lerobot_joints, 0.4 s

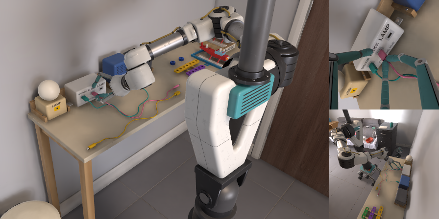R joints 91 35 -107 109 -156 61 89, 681 -55 53, 78 13 -61, -61 -10 -79, 24, tips 0 -36 200, 7 8 199, -6 7 199. Torso joints 284. Base. Camera -318 578 831, 56 -59 -58, -68 -73 8
{"j1.pos": 90.8, "j2.pos": 35.5, "j3.pos": -107.1, "j4.pos": 108.6, "j5.pos": -155.9, "j6.pos": 60.9, "j7.pos": 89.5, "grip.pos": 14, "thumb_x.pos": 0.0, "thumb_y.pos": -35.7, "thumb_z.pos": 199.5, "index_x.pos": 6.8, "index_y.pos": 8.3, "index_z.pos": 199.5, "middle_x.pos": -6.3, "middle_y.pos": 7.0, "middle_z.pos": 199.4, "t1.pos": 284.1, "forward.pos": 0.0, "left.pos": 0.0, "turn_left.pos": 0.0}

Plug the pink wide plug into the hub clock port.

{"j1.pos": 90.2, "j2.pos": 34.9, "j3.pos": -106.6, "j4.pos": 106.8, "j5.pos": -157.7, "j6.pos": 60.2, "j7.pos": 89.7, "grip.pos": 7, "thumb_x.pos": 0.0, "thumb_y.pos": -35.3, "thumb_z.pos": 199.6, "index_x.pos": -6.3, "index_y.pos": -0.5, "index_z.pos": 194.5, "middle_x.pos": 7.6, "middle_y.pos": 0.2, "middle_z.pos": 194.5, "t1.pos": 284.2, "forward.pos": 0.2, "left.pos": 0.0, "turn_left.pos": 0.0}
